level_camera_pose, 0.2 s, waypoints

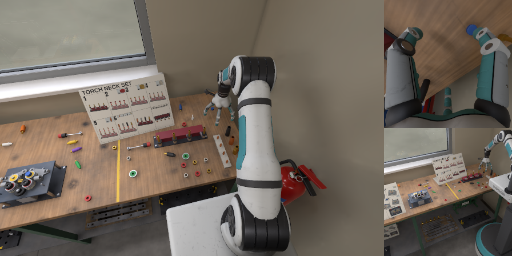R 162 798 716, -1 100 0, 100 1 6, 150, tips 0 -83 147, 79 -26 147, 48 67 147, -49 67 147, -79 -26 147. Base. Camera 1702, 0 80 60, 100 0 0
R540700429499600500600501506150t500500500i500500500m500500500r500500500l500500500 B500500500

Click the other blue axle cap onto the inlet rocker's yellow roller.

R540698430499600500600500504133t500508499i491503499m494492499r506492499l510503499
